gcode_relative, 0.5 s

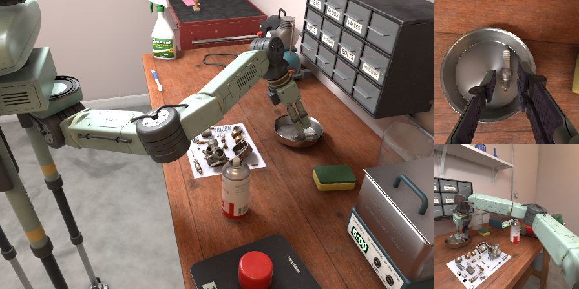R 879 -79 75, 44 -10 -89, 3 -99 13, 30. Camera 441 -883 645, 19 78 -59, 97 -24 -1

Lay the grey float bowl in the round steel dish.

G91 G1 X-107.8 Y-14.4 Z28.3 A-4.1 B1.3 C5.2 S24.1
